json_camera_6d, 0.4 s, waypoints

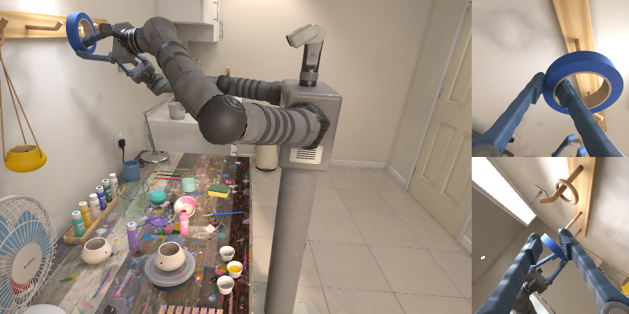R -438 -392 1069, -36 -27 -89, -80 59 14, 26. L -435 -310 824, -96 0 29, 3 -99 12, 16. Camera 714, 5 -92 -39
{"right": {"position": [-0.438, -0.392, 1.069], "rotation": [-0.487, -0.761, 0.429, -0.796, 0.588, 0.140], "gripper": 0.026}, "left": {"position": [-0.435, -0.310, 0.824], "rotation": [-0.291, -0.124, -0.949, 0.031, -0.992, 0.120], "gripper": 0.016}}

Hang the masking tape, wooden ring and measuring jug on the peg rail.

{"right": {"position": [-0.438, -0.393, 1.069], "rotation": [-0.487, -0.761, 0.429, -0.796, 0.588, 0.140], "gripper": 0.026}, "left": {"position": [-0.438, -0.318, 0.811], "rotation": [-0.272, -0.133, -0.953, 0.066, -0.991, 0.119], "gripper": 0.000}}
